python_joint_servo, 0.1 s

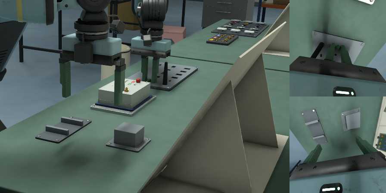R joints 132 40 -96 79 -83 91 -55, 610 -275 109, 1 0 -100, 100 5 1, 110. L joints 130 41 -105 102 -87 79 -27, 525 205 22, 0 0 -100, -100 -5 0, 20. Torso joints 327. Base. Camera 1104 -1095 412, -39 87 -30, 90 43 5
right.servo_j([2.309, 0.696, -1.677, 1.371, -1.449, 1.590, -0.953])
right.gripper.move(0.110)
left.servo_j([2.263, 0.723, -1.828, 1.779, -1.515, 1.378, -0.480])
left.gripper.move(0.020)
torso.move(0.327)
base.move(0.000, 0.000, 0.000)

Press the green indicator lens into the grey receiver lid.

left.gripper.move(0.000)
